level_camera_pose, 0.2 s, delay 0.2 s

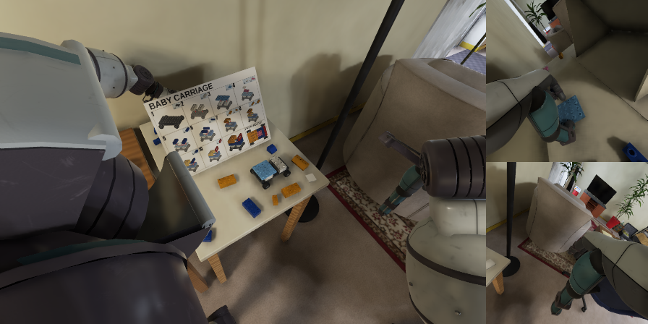R 382 458 246, 0 100 0, 85 0 52, 119, tips 21 -14 152, 30 130 154, 6 130 155. L -271 692 769, 3 100 2, -90 3 -43, 36, tips 22 -20 142, 23 -97 144, 9 -55 80. Base. Head 58 53. Camera 1457, 0 80 60, 100 0 0
R595614312500600500585500552119t500500500i500500500m500500500 L432673442503600502410503457036t500500500i500500500m500500500 B500500500 E500500

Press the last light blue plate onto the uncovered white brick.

R595614311 L432672442503600502410503457037t501501500i500501499m500501511
